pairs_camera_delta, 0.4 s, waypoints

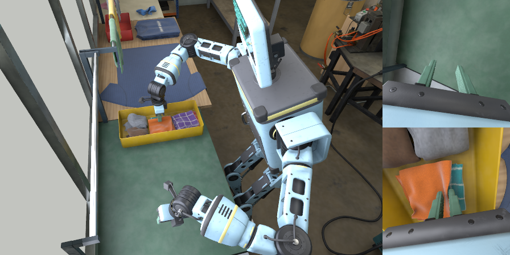R -177 -52 1428, -3 66 75, -24 -73 64, 13. L -90 335 934, -38 54 75, 89 -1 45, 44. Base. Camera 1086, 2 -66 -75

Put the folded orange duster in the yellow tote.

R: position x=-2 y=-13 z=+3 rotation rx=+0.0 ry=+0.0 rz=-0.1 grip=+19 | L: position x=+0 y=+0 z=+1 rotation rx=+0.0 ry=+0.5 rz=+0.0 | base forward=+0 left=+0 turn_left=+0.0
